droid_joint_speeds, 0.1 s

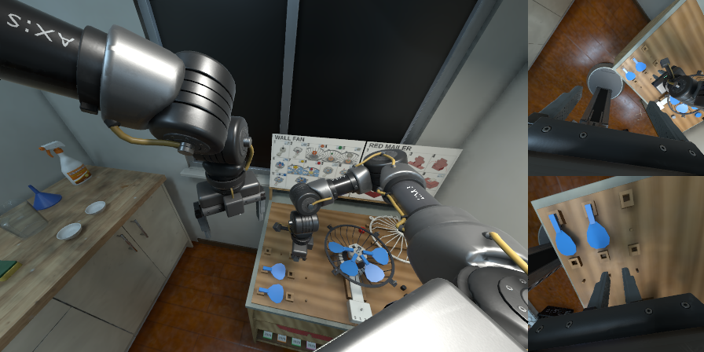R joints 78 41 -109 119 -71 -20 108, 394 -272 977, 0 -1 -100, 85 -53 0, 22. L joints 139 -10 -113 106 -44 38 -148, 382 -61 1302, 0 0 -100, 0 -100 0, 110. Torso joints 929. Base. Head -22 39. Camera 130 -32 1637, 72 -29 -63, -37 -93 0

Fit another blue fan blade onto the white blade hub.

[-0.22, -0.59, 0.05, -0.48, 0.02, -0.06, 0.13, 0.80, 0.00, 0.00, 0.00, 0.01, 0.00, 0.00, 0.01, 0.00, 0.000, 0.000, 0.000, 0.00, 0.00, 0.00]
